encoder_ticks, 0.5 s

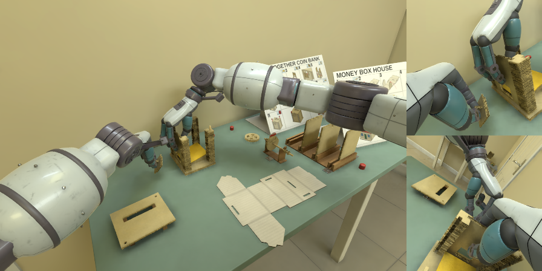R joints 119 13 -78 56 115 -70 -60, 882 118 87, -1 10 -99, -12 99 10, 0, tips 21 49 153, 30 69 154, 7 69 154. L joints 105 58 -73 107 48 -50 55, 848 219 66, 20 -21 -96, -97 9 -23, 0, tips 22 -50 152, 25 -70 154, 9 -56 79. Torso joints 278. Base. Camera 209 265 517, 81 -30 -51, -37 -93 -6
3398,2197,1158,2690,3351,1248,1364,0,21,49,153,30,69,154,7,69,154,3248,2705,1219,3263,2599,1481,2676,0,22,-50,152,25,-70,154,9,-56,79,278,0,0,2048

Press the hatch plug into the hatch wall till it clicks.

3395,2196,1157,2687,3350,1249,1362,0,25,78,140,29,49,146,7,60,150,3201,2663,1273,3227,2617,1465,2873,0,26,-75,141,29,-45,143,9,-56,79,278,0,0,2048
